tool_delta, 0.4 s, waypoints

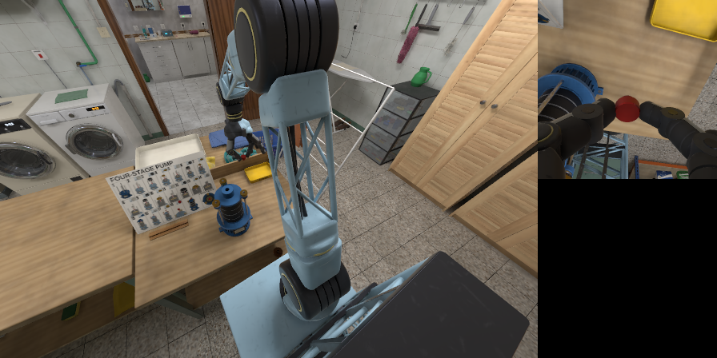R -121 543 658, 9 99 -11, 81 -1 58, 20, tips 0 -23 175, 30 97 175, 0 21 178, -30 95 177. Base. Camera 1631, 0 73 68, 100 0 0

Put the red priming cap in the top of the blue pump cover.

R427421483501499500485t500510496i500498501m500484494r500501500 B500500500
